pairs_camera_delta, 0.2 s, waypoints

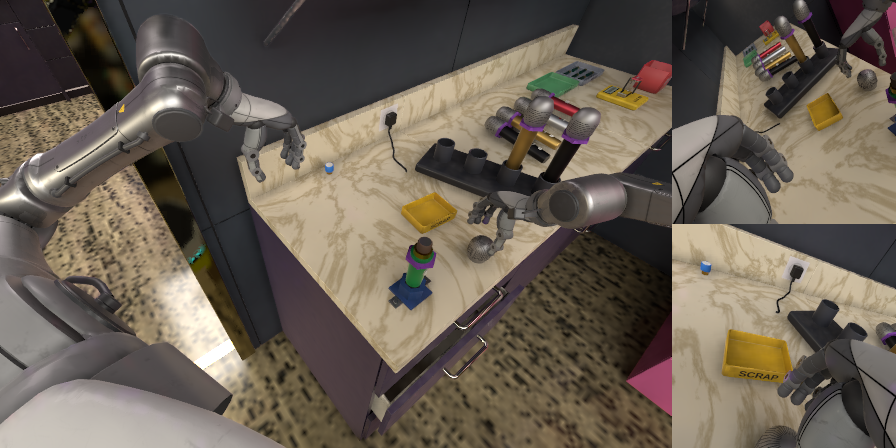R 325 22 726, -18 67 72, -6 -73 68, 74, tips 11 6 134, 25 96 136, 7 98 136, -11 96 132. L -104 -101 586, 0 68 73, -75 48 -45, 50, tips 13 -17 134, 25 -84 135, 6 -83 135, -11 -84 131. Base. Camera 640, 0 -68 -73

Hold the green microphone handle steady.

R: position x=-34 y=+14 z=-18 rotation rx=+0.2 ry=-5.5 rz=+16.5 grip=+1 thumb thumb_x=+0 thumb_y=-1 thumb_z=+0 index index_x=+0 index_y=+1 index_z=+0 middle middle_x=+0 middle_y=-1 middle_z=+0 ring ring_x=+0 ring_y=+1 ring_z=+0 | L: position x=+52 y=+15 z=+2 rotation rx=-0.1 ry=+8.5 rz=+8.4 grip=-6 thumb thumb_x=+0 thumb_y=-3 thumb_z=+0 index index_x=+0 index_y=+2 index_z=+0 middle middle_x=+0 middle_y=+1 middle_z=+0 ring ring_x=+0 ring_y=+1 ring_z=+0 | base forward=+0 left=+0 turn_left=+0.0
